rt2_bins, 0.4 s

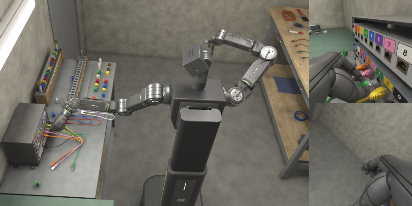R 545 -159 354, 0 0 -100, 100 0 0, 81, tips 13 -10 103, 18 89 104, 3 90 105, -11 90 102, -24 88 86. L 55 795 103, -7 66 -75, 99 -5 -14, 3, tips 13 -28 104, 13 -49 106, 6 -38 52, -8 -36 47, -18 -35 43. Base. Camera -1159 343 1588, 70 -7 -71, -2 -100 8

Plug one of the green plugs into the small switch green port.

0 128 128 128 128 128 128 0 128 128 128 128 128 128 128 128 128 128 128 128 128 128 128 128 133 128 128 127 129 255 128 132 130 127 124 130 128 128 128 128 128 128 128 128 128 128 128 128
